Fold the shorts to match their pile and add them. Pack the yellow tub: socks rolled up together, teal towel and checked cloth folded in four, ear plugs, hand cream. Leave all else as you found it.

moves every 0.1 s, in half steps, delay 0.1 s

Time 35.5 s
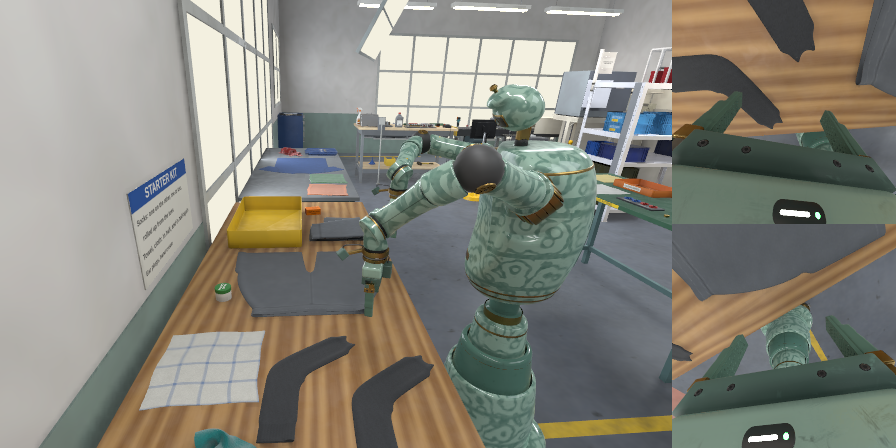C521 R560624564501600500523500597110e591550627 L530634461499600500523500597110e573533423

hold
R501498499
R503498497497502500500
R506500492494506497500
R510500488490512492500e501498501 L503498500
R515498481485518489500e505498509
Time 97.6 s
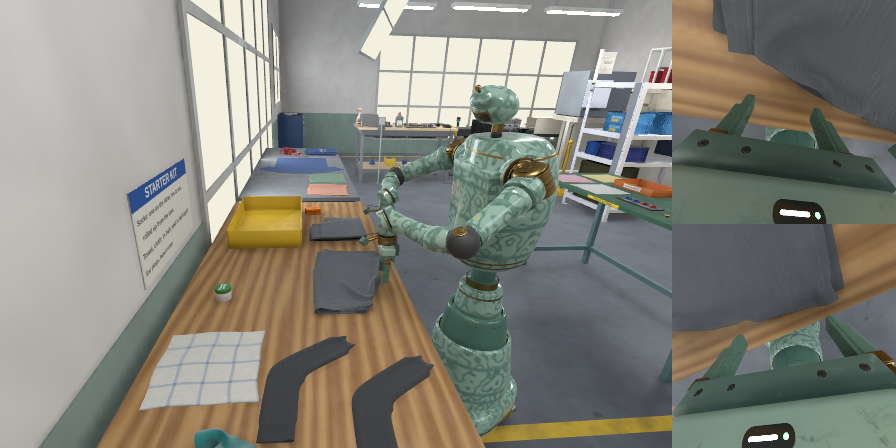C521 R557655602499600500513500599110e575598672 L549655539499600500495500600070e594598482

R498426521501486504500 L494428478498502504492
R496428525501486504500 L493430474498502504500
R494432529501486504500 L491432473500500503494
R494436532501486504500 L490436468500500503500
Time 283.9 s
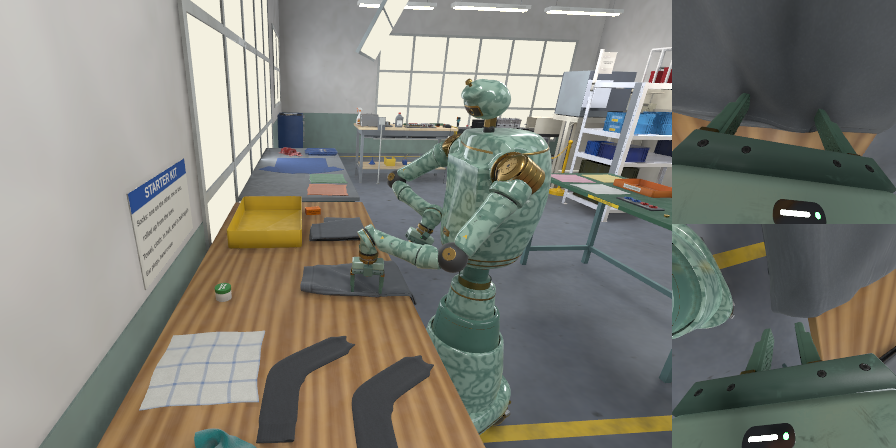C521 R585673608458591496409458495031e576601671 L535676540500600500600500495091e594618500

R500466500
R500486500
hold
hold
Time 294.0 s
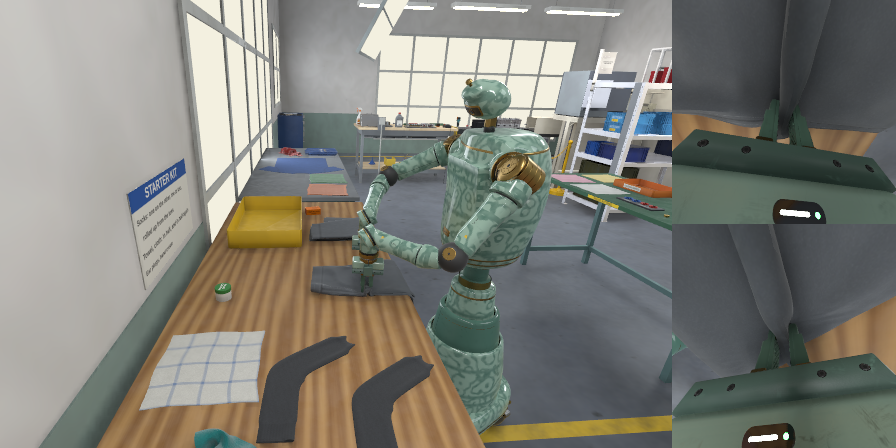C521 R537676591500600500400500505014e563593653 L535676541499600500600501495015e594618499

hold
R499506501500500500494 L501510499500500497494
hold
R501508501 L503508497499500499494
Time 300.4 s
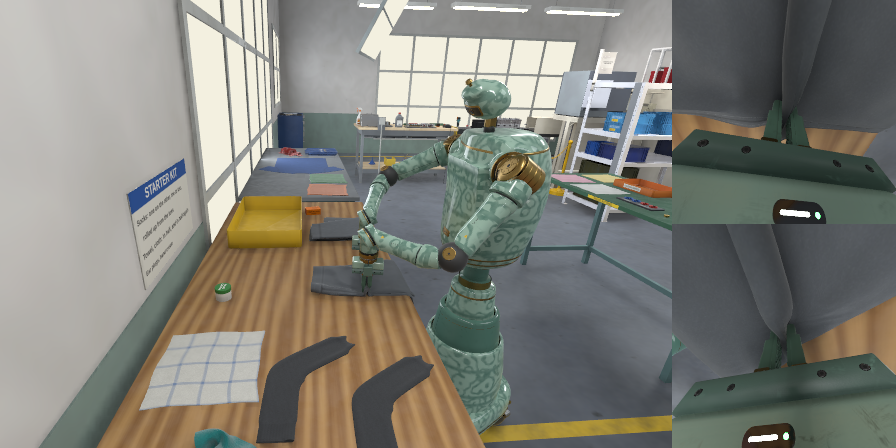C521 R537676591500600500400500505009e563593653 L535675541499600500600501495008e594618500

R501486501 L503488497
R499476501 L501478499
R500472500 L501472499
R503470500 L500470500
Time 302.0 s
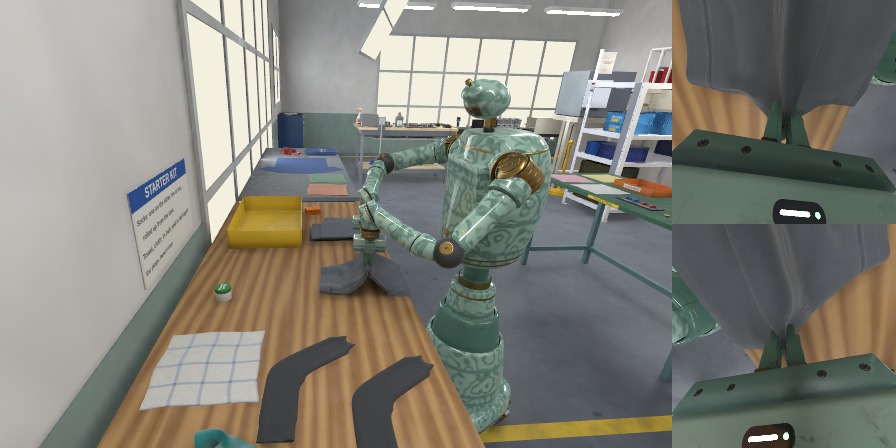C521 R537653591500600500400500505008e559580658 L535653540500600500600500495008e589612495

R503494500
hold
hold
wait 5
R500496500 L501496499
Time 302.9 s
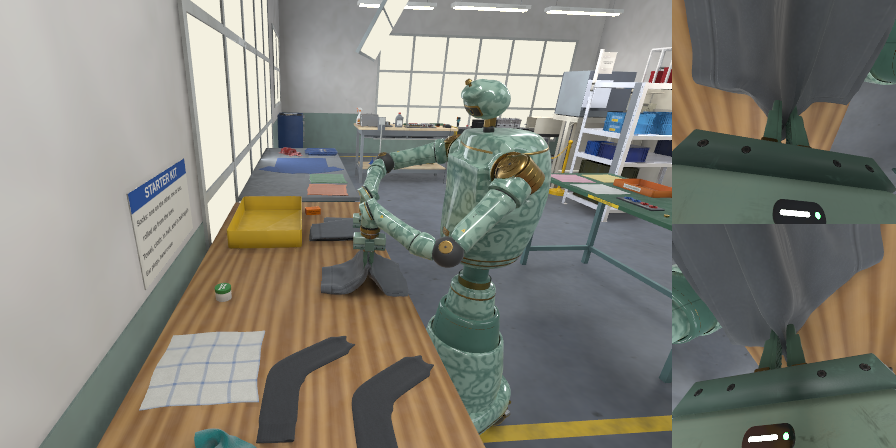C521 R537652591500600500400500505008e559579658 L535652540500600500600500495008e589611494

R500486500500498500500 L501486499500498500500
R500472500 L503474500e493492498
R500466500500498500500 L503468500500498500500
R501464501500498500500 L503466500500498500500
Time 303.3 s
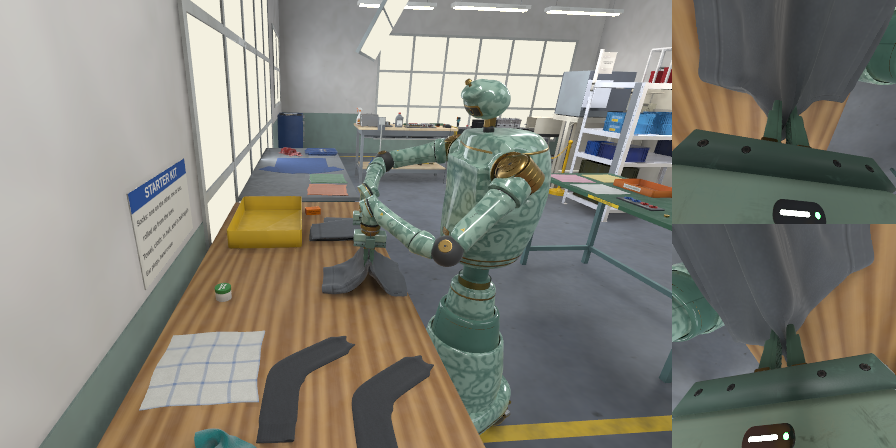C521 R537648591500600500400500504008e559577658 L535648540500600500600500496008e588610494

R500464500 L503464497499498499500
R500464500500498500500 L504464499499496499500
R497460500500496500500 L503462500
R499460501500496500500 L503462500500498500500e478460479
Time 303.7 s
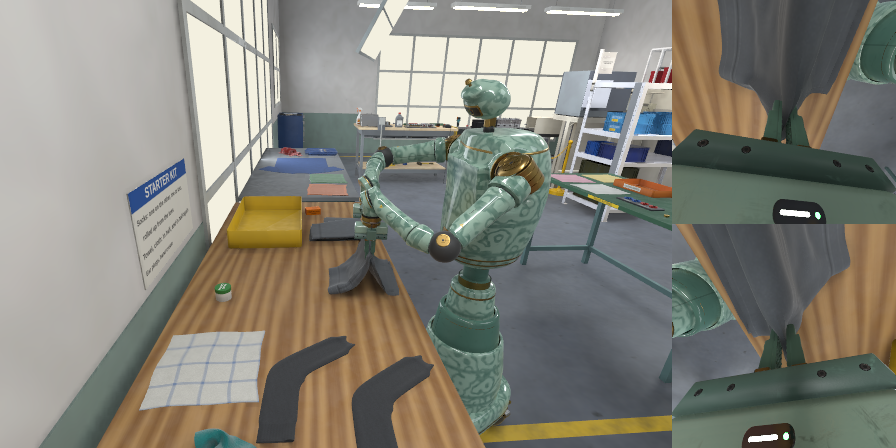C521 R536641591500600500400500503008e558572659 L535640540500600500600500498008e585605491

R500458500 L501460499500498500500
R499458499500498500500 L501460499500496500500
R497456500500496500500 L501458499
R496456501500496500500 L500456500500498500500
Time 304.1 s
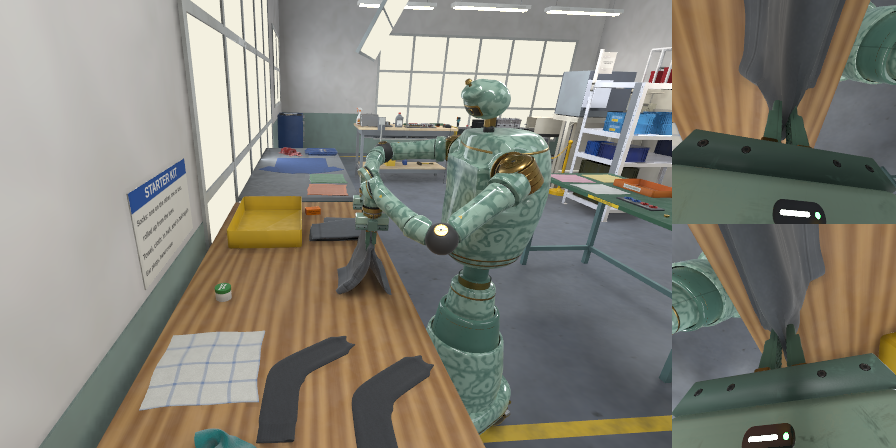C521 R536632591500600500400500500008e557567660 L535632540499600500600501500008e581598487

R496456501500496503500 L500456500500496503500
R494456500500496508500 L500458500500494506500
R494456500500496508500 L500458500500496506500
R494456500500496508500 L499458499500496508500
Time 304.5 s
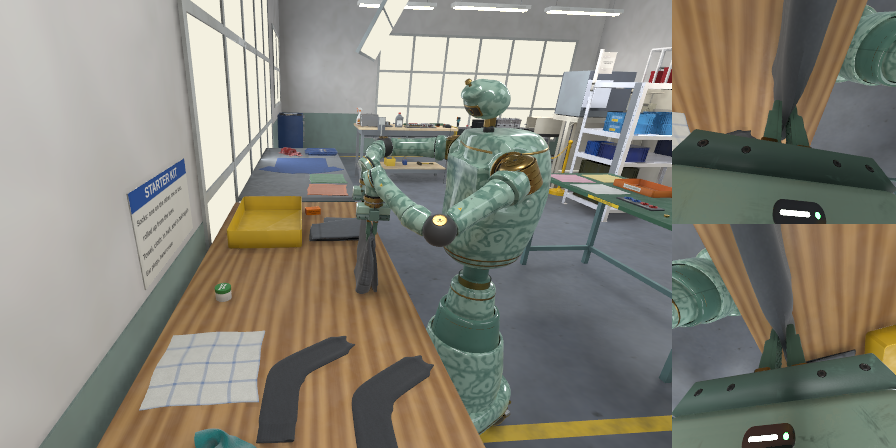C521 R534622591496600500400496497008e557561661 L535623541496600500600504503008e578590485

R492458500500496508500 L499458499500496508500e493476493
R492460500500496508500 L499460499500496508500
R492460500500496508500 L499462499498496507500
R493462498501496507500 L499462499498496507500
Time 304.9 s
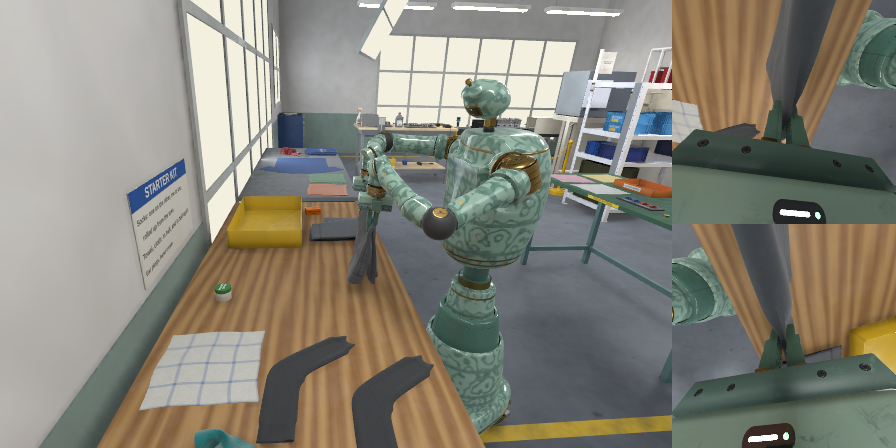C521 R532614591490599499401490494008e557556662 L535614540490599499599510506007e576584483

R492464500501496507500 L497462500500496506500
R492466500500496506500 L499464501500496506500
R492466500498498507500 L499466499500498506500
R493468501498498507500 L499470499500498506500
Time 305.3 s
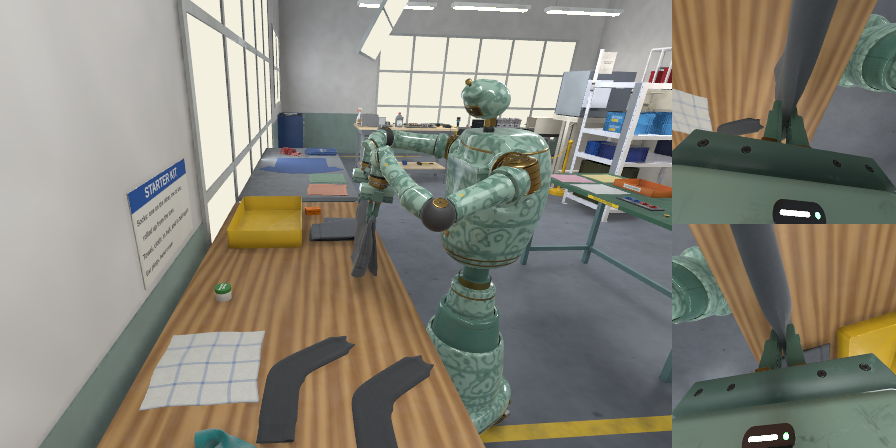C521 R530606591485599499401485492008e557551662 L534606540485599498599515508007e574578482

R497478500 L500480500500498506500
R500492500
hold
hold
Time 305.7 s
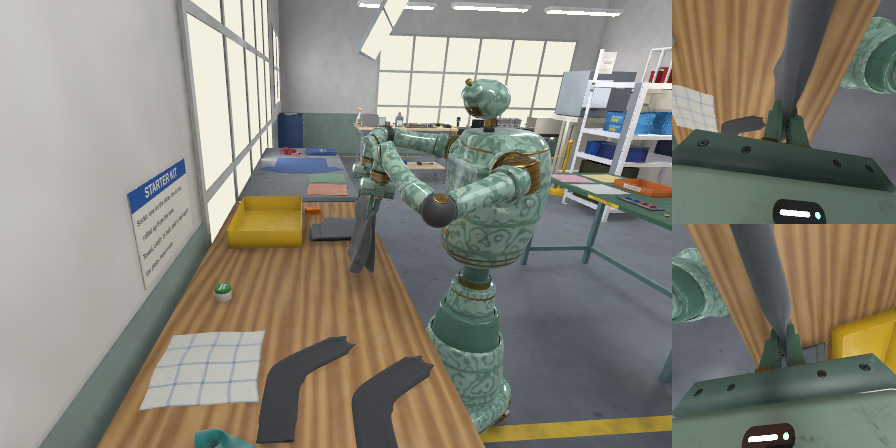C521 R529603591483598498402482491008e558549662 L534603540483598498598517509007e574574481

hold
hold
hold
R503496500
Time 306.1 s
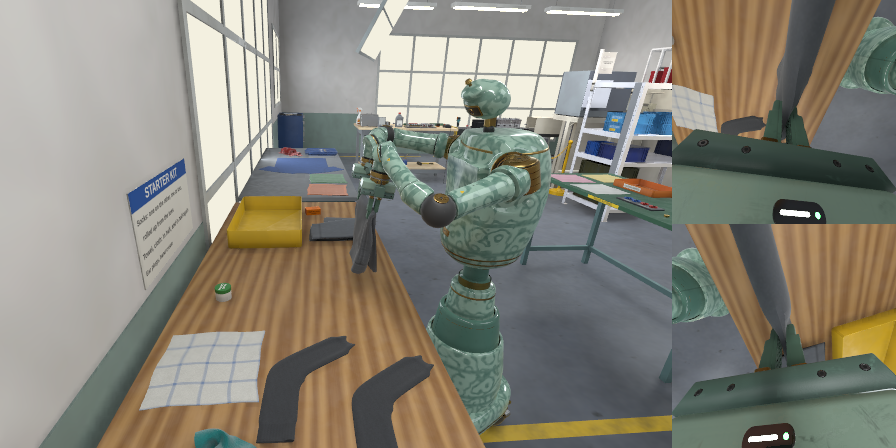C521 R529603591483598498402482491008e558549662 L534603540483598498598517509007e574574481

hold
R501498501
hold
hold
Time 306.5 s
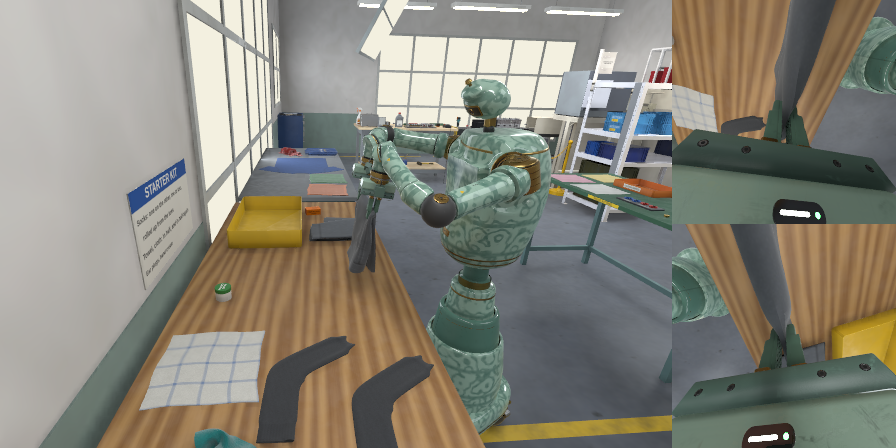C521 R529603591483598498402482491008e558549662 L534603540483598498598517509007e574574481

hold
hold
hold
hold
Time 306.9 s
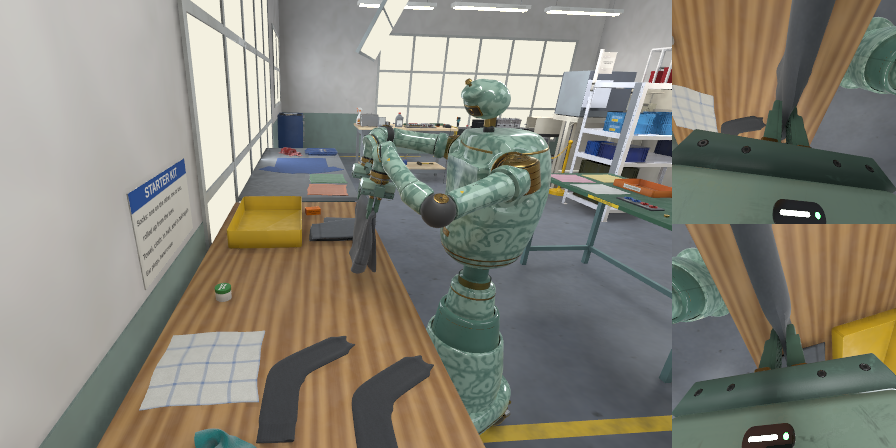C521 R529603591483598498402483491008e558549662 L534603540483598498598517509007e574575481

hold
hold
hold
hold
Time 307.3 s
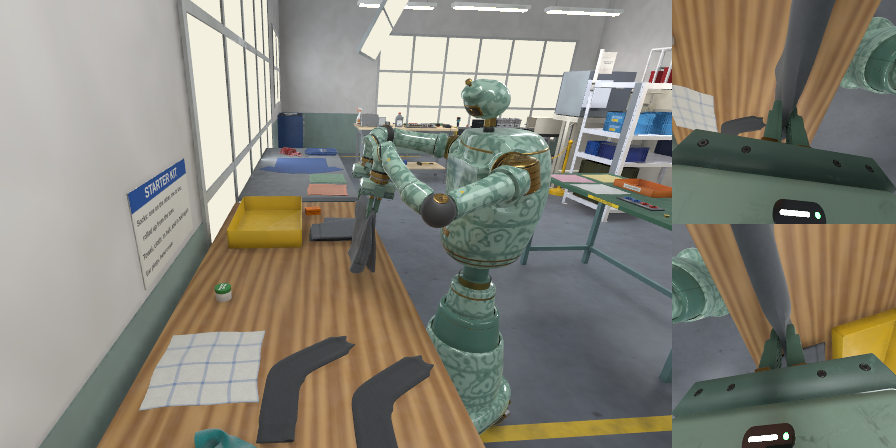C521 R529603591483598498402483491008e558549662 L534603540483598498598517509007e574575481

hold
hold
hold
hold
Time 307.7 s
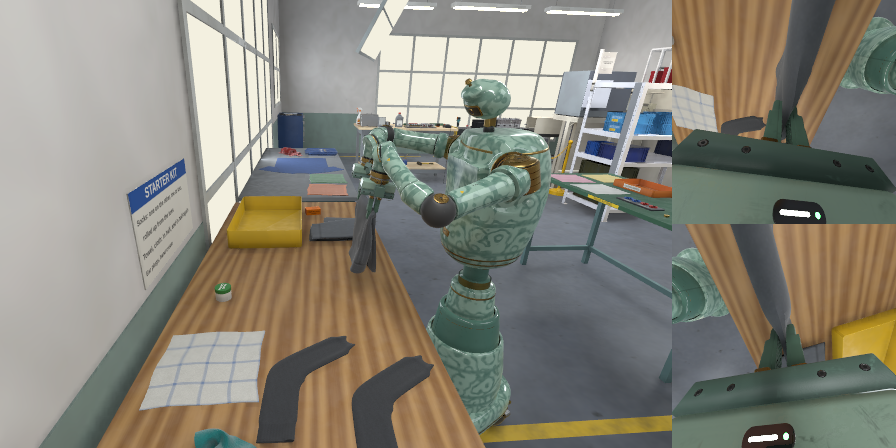C521 R529603591483598498402483491008e558549662 L534603540483598498598517509007e574575481

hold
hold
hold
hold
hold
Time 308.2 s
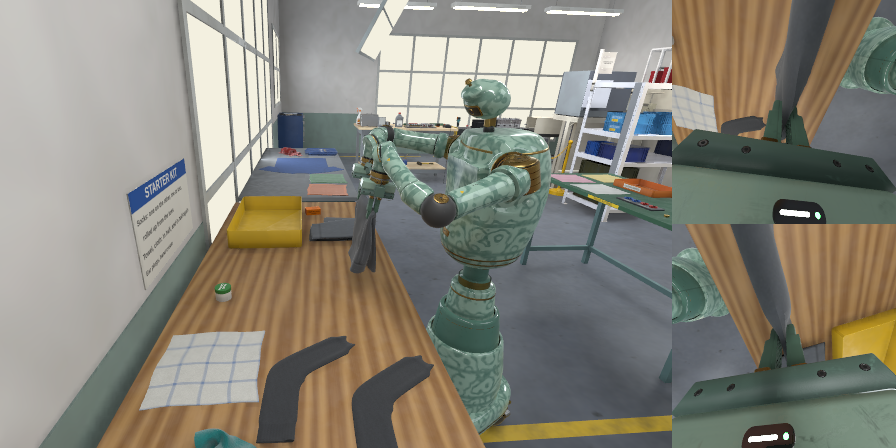C521 R529603591483598498402483491008e558549662 L534603540483598498598517509007e574575481

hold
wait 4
R504498499501506501500 L496498501500504500500
R509498498500510500500 L490498501500510500500
R510498496500512500500 L489498502500514500500
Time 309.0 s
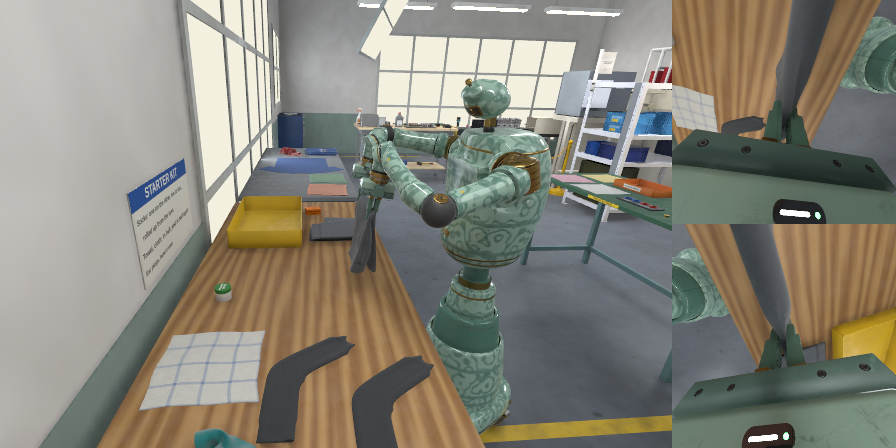C521 R530603591482598499402482493008e558549662 L533603540483598499598517508007e574575481

R510498496500514500500 L487500504500514500500e497500506
R510498496500514500500 L486498505500514500500
R512498495500514500500 L486498505500514500500
R512498495500514500500 L488498505500514503500
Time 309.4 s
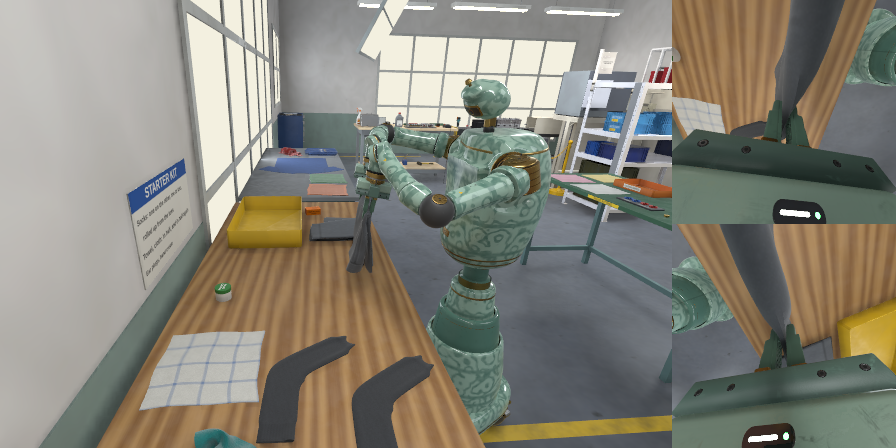C521 R531603590482598500402482503008e558547661 L530603541483599500599517498007e573575483

R510498496500514500500 L487498504500514503500
R510498496500516500500 L486498505500516500500
R512498495500516500500 L486498505500516500500
R512498495500516500500 L486498505500516500500e497498506
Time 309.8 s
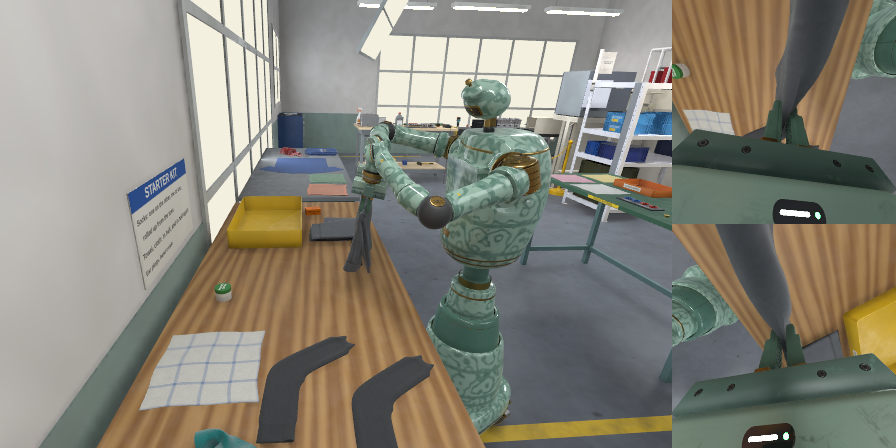C521 R533603589482598503403482514008e557544659 L527603542483599502598517487007e572577485

R512498495500516500500 L486498505501516501500e497496506
R512498495499518499500 L484498506501518501500
R512498495499518499500 L483498505500518500500
R512500495500516500500 L484498506500518500500
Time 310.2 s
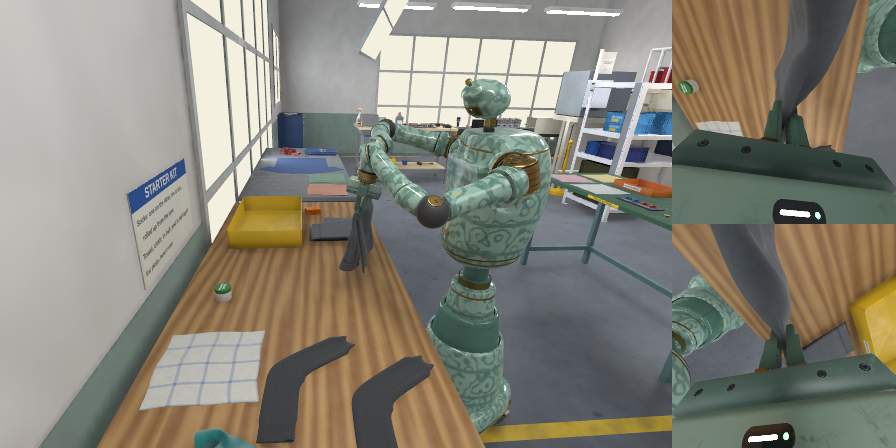C521 R536603588483598505405482526008e557542657 L523603543483599505595517474007e572578487

R512498495500516500500 L484496506500518503500
R512498495500518500500 L483496505500518503500
R512498495500518500500 L483496505500516500500
R513498494500516500500 L486498505500516500500
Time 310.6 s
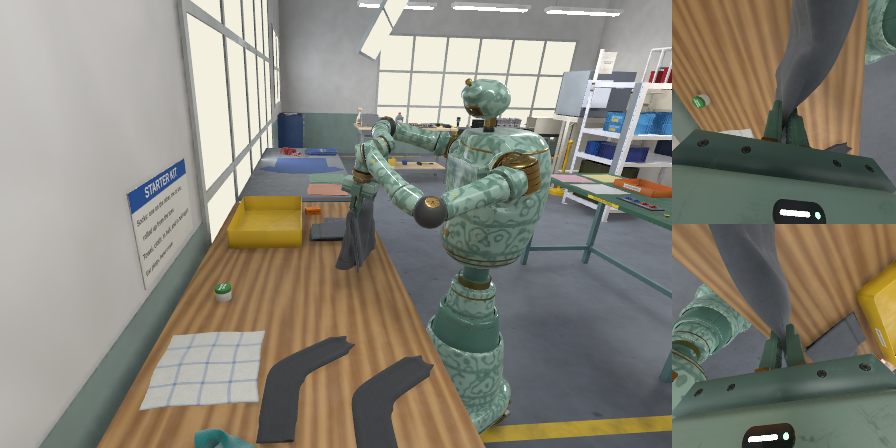C521 R538603587484598507409482538008e557539654 L519603544484598507591517462007e571579491

R512498495500516500500 L486498505500518503500
R512498495500516500500 L484498504500516503500
R512498495500516500500 L486498505500516500500
R512498495500516500500 L486498505500516500500
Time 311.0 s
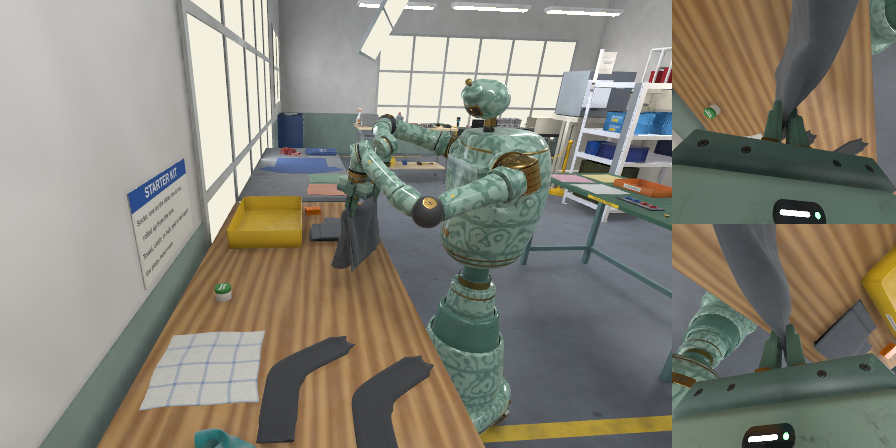C521 R540603586485598509415482549008e557537652 L516603545485598509585518451007e570580494

R510498496500516500500 L486498505500516500500
R510498496500514500500 L488498505500514500500
R512498495500514500500 L487498504500514500500
R512498495500514500500 L487498504501514501500
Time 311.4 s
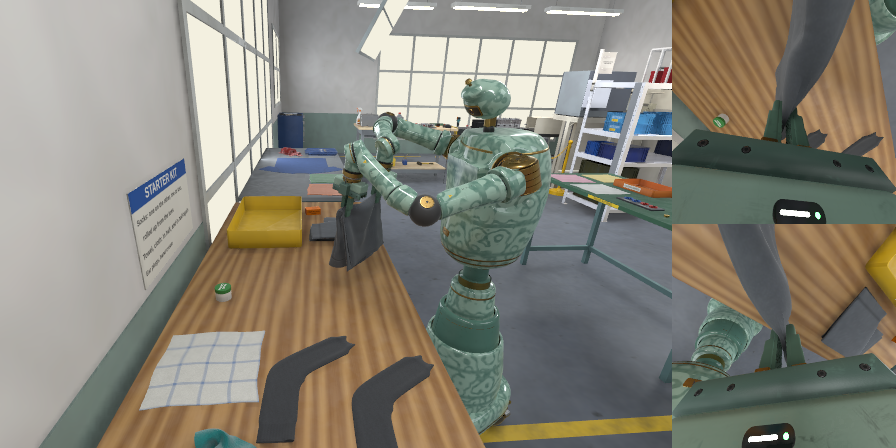C521 R542603585486598511421482559008e558535650 L512603546487599510579517441007e569580498

R510498496499514499500 L489498502500514503500e496492504
R509500498499514499500 L490498504499514501500
R509498498500512500500 L489496502500512500500
R506498497
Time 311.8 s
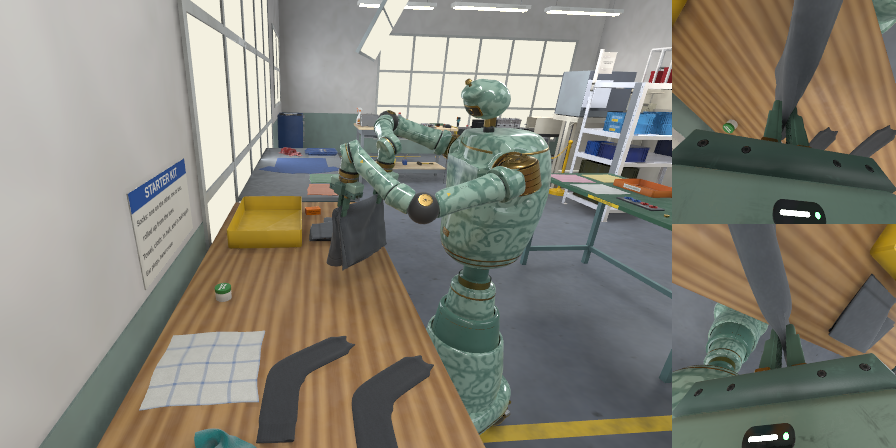C521 R544603584487598512428483567008e558533648 L510603547488599512572517433007e568579500

R504498499500502500500 L499498501
L500498500499502501500
hold
hold
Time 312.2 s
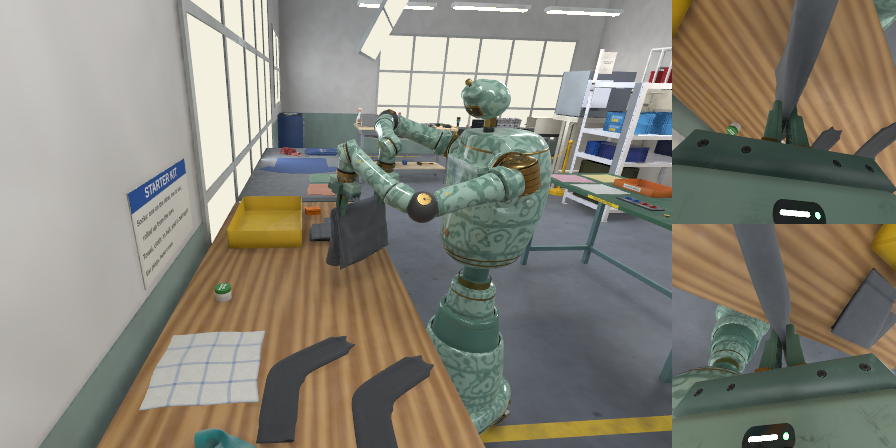C521 R544603584488598513430482569008e558532647 L508603547488599512570517431007e568579501

hold
hold
hold
hold
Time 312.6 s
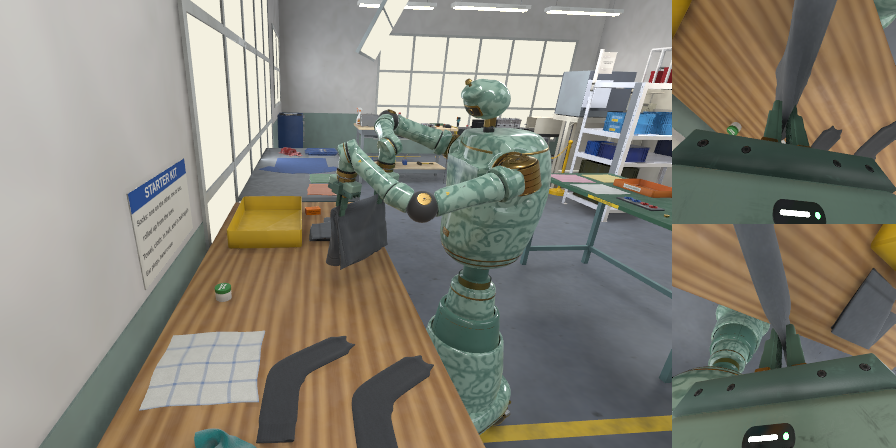C521 R544603584488598513430482569008e558532647 L508603547488599512570517431007e568579501

hold
hold
hold
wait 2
R497498503500494500500 L507498499501494501500
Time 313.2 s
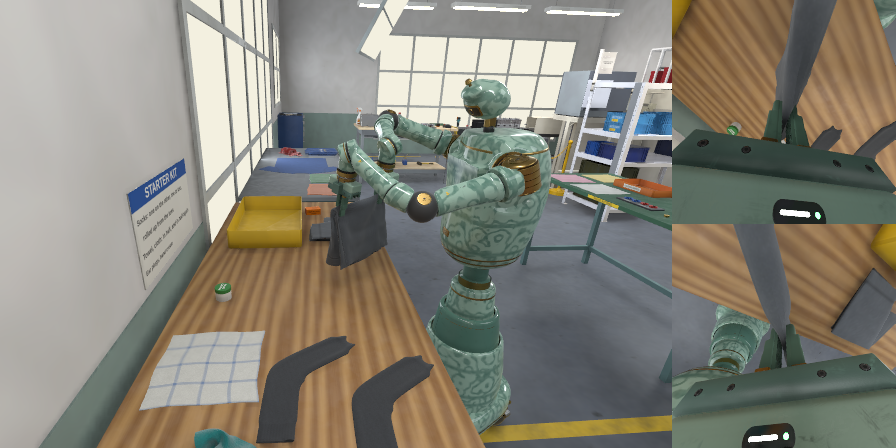C521 R544603584488598512430482569008e558532647 L508603547488599512570517431007e568579501

R493498504501490501500 L511498498501488501500
R490498504501488501500 L513498496500488500500
R490496504499486501500 L512498495500488500500
R490496504499486501500 L510498496500486500500
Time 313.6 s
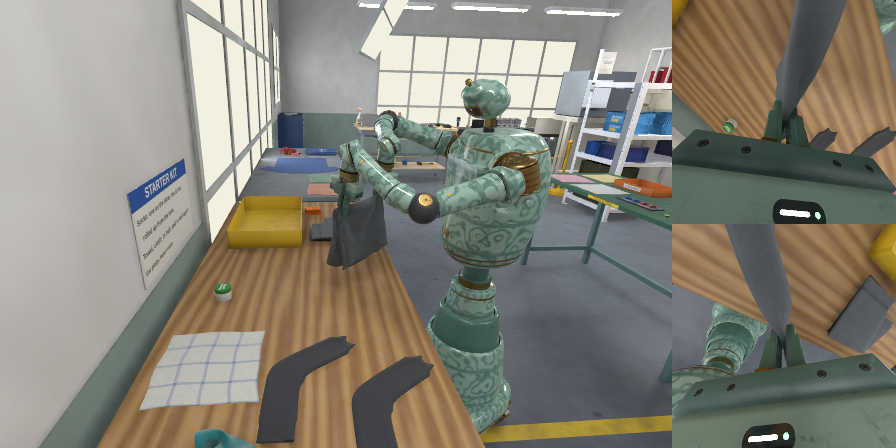C521 R543603584487598512426482565008e558533648 L510603547487598512574518436007e568579499

R488498505501486501500 L513498499500486500500
R488498505501486501500 L514496498500486500500
R490498504500486500500 L514496495501486501500
R490496504499484501500 L514498495501486501500
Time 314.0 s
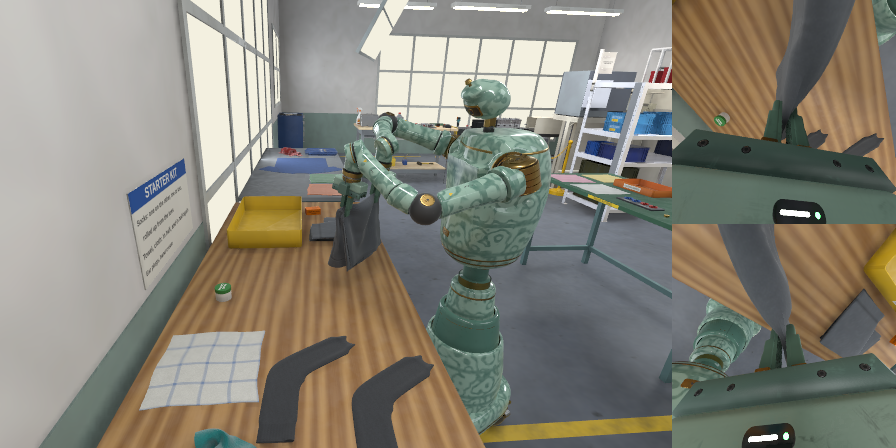C521 R540603585485598511419482556008e557535650 L512603546485598510581518444007e569579496

R488496505500484503500 L514498495500484500500
R487498506501484501500 L514498495500484500500
R487498506501484501500e498518513 L516498496500484500500
R488498505500484500500 L514498495500484500500
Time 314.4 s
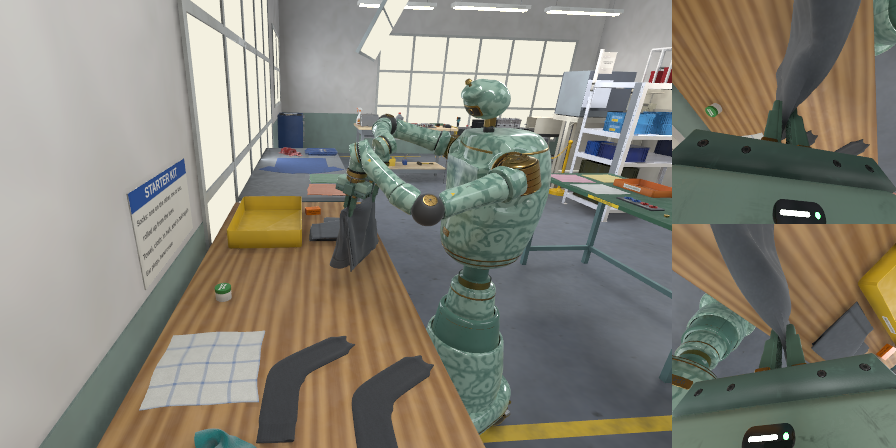C521 R537602586483598509413481546008e557537652 L515602545483598509587519454007e570578492

R488498505500482500500 L514498495500484500500
R486496505500482503500 L516496496500482500500
R487496504500482503500 L517496495501482501500
R488498505501484501500 L516498496501482501500
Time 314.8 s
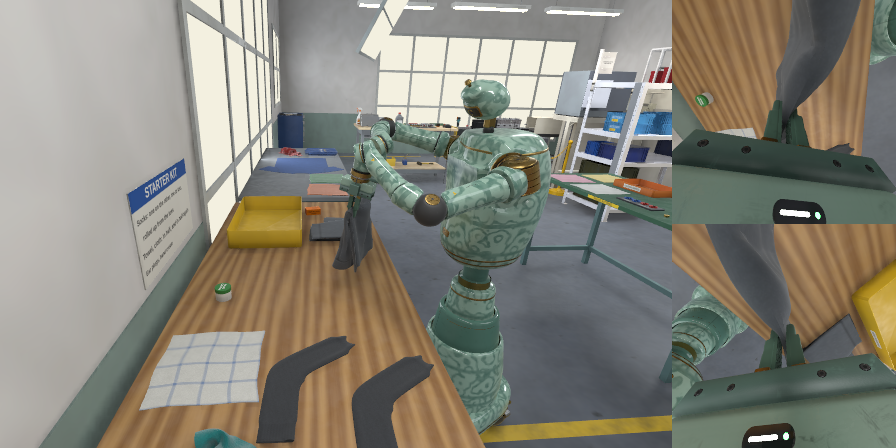C521 R534602587482598507408481534008e557541655 L518602544482598506592519466007e570577489

R488498505500484500500 L514498495500482500500e505498490
R487498506499484501500 L514498495500484500500
R487496506500484503500 L514498495500484500500
R488498505501482501500 L514498495500484500500
